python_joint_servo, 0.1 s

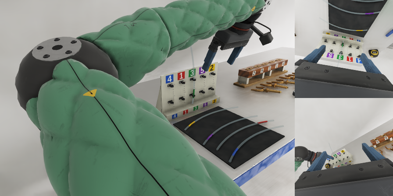R joints 47 67 -7 134 52 -63 -118, 663 -378 347, 97 24 -7, 20 -91 -38, 110. L joints 109 19 -84 92 -96 96 -100, 811 -81 228, 41 5 -91, -12 99 0, 110. Torso joints 452. Camera 336 370 395, 85 -33 -41, -39 -92 -7
right.servo_j([0.824, 1.169, -0.124, 2.343, 0.916, -1.100, -2.062])
right.gripper.move(0.110)
left.servo_j([1.895, 0.325, -1.472, 1.613, -1.683, 1.683, -1.750])
left.gripper.move(0.110)
torso.move(0.452)

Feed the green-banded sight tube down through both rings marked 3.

finish()
